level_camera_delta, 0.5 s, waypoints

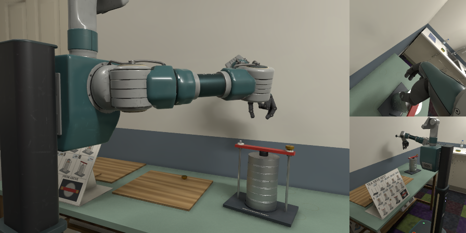R 349 83 982, -1 100 1, 96 2 -28, 41, tips 15 19 124, 24 75 125, 6 75 125, -10 40 66, -21 39 60. Base. Camera 416, 0 10 100, 100 -2 0

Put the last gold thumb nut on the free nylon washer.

R361598601500461500501t500499500i500500500m500500500r500500500l501500500 B500500500
